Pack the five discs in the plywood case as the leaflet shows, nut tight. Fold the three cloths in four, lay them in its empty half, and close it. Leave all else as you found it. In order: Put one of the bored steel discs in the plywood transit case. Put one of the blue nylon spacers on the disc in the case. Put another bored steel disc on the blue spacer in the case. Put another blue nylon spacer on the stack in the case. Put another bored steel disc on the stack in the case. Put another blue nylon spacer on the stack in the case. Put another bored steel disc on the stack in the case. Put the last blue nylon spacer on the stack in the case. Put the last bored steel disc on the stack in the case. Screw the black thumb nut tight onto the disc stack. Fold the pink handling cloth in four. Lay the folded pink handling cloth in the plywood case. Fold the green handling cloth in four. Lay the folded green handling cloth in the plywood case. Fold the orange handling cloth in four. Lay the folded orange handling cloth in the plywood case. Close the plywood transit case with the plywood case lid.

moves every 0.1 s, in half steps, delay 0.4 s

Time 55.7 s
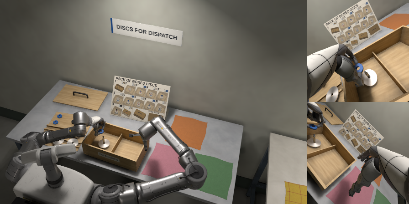C543 R498827520500600500503500600104t509490633i525612635m506613635r489613631e556782430 L428851554516599493460500408018t516474623i518428623m507452570r489454562e329838520

hold
hold
hold
hold
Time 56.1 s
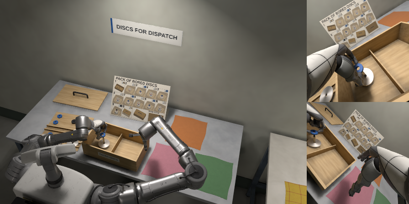C543 R498827520500600500503500600104t509490633i525612635m506613635r489613631e556782430 L429856554516598493460500409018t516474623i518428623m507452570r489454562e329841518

L496498500
hold
L496498500
hold
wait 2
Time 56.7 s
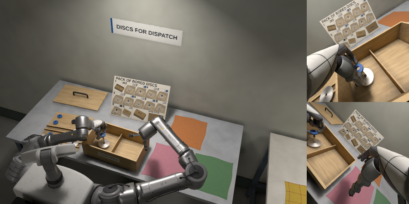C543 R498827520500600500503500600104t509490633i525612635m506613635r489613631e556782430 L429856554516598493460500409018t516474623i518428623m507452570r489454562e329841518

L499500497
L501502498
L500504500
L500506500
L500508500
L501510498
